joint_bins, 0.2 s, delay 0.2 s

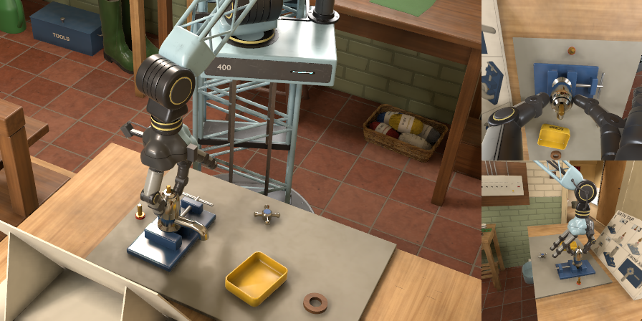R joints -24 38 -48 104 35 54 165, 695 -131 131, 1 0 -100, -90 43 -1, 44, tips 0 -35 176, 30 125 157, 0 32 178, -30 124 157. Torso joints 523. Base. Camera 1825 45 1144, -78 -2 -63, -6 100 4

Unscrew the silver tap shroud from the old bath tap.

135 124 139 128 120 124 90 40 128 147 121 128 122 133 128 98 117 128 122 133 128 128 128 128
